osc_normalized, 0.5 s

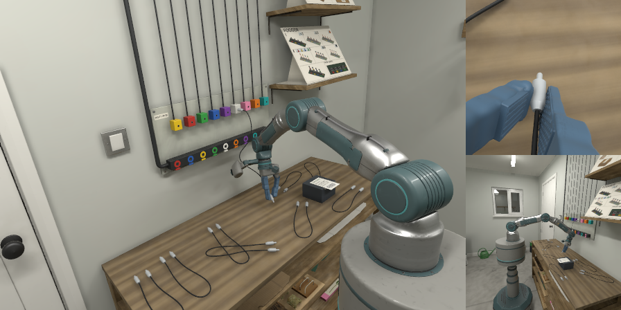R 631 -241 56, -25 18 -95, 49 87 4, 12. Base. Camera -93 688 716, 67 -66 -35, -72 -68 -9

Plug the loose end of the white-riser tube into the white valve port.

[-0.430, 0.151, 0.345, -0.274, -0.411, 0.069, 1.00, 0.000, 0.000, 0.000]
